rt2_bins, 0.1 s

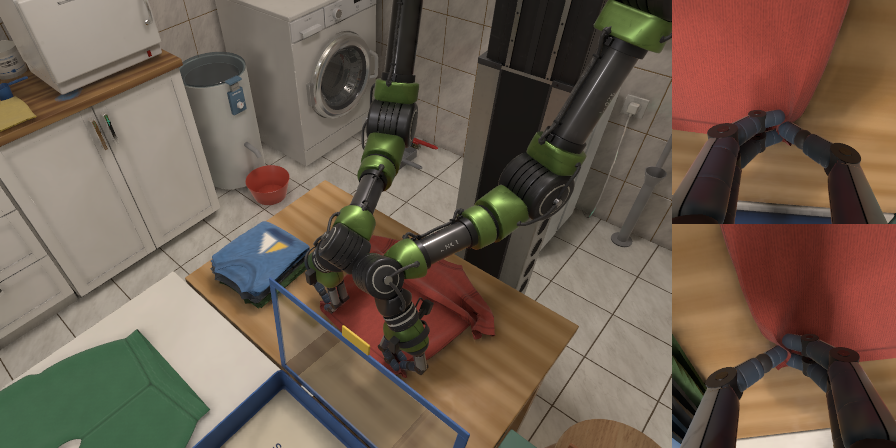R 515 -94 17, 0 2 -100, 8 100 2, 0, tips 0 -5 140, 12 7 144, -12 7 144. L 530 125 16, 0 -2 -100, 1 100 -2, 0, tips 0 3 139, 12 -7 144, -12 -7 143. Base. Camera 955 408 909, -49 -52 -70, -68 73 -5

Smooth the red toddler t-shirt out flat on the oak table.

0 128 128 128 128 128 128 255 128 129 127 128 128 128 128 128 128 128 128 128 128 128 128 255 128 128 128 128 129 128 128 128 128 128 128 128
